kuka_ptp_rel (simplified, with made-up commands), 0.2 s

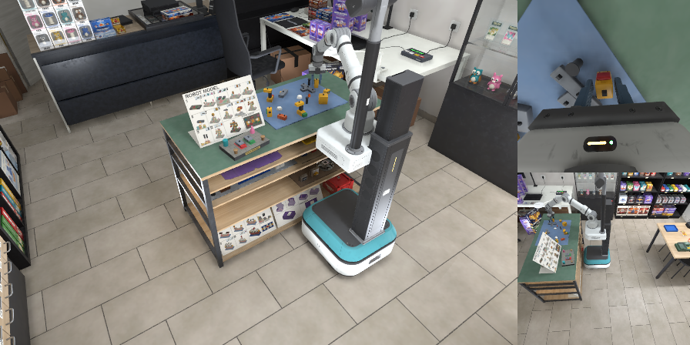R joints 20 57 69 0 54 13, 698 -228 46, -1 0 -100, -53 -85 1, 39. Torso joints 500. Base. Camera -994 1189 1120, 66 -36 -65, -51 -86 -4

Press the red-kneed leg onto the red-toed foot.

PTP_REL {A1 -0.06, A2 0.02, A3 -0.06, A4 -0.12, A5 0.05, A6 0.12}
GRIP(3.7)
